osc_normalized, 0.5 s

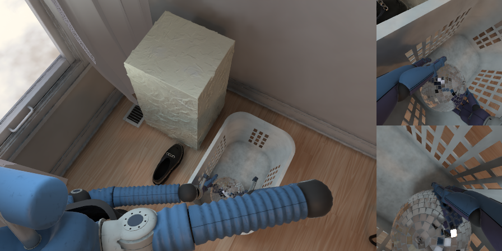R 271 -652 114, 59 53 -61, -48 -37 -79, 47, tips 78 100 99, 36 157 115, 6 168 123, -24 158 117. L 266 -595 212, -40 -82 -41, -60 -11 80, 50, tips 78 -101 98, 37 -164 106, 6 -167 124, -25 -167 107. Camera 19 -392 1713, 40 -8 -91, -26 -97 -2

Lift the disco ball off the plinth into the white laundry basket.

[-0.060, -0.055, 0.028, 0.000, 0.000, 0.000, 0.18, -0.004, 0.007, -0.003, 0.000, 0.000, 0.000, 0.000, 0.000, 0.000, 0.000, 0.000, 0.000, 0.008, 0.036, 0.060, 0.000, 0.000, 0.000, 0.12, 0.000, 0.000, 0.000, 0.000, 0.000, 0.000, -0.003, -0.044, -0.066, 0.000, 0.000, 0.000]
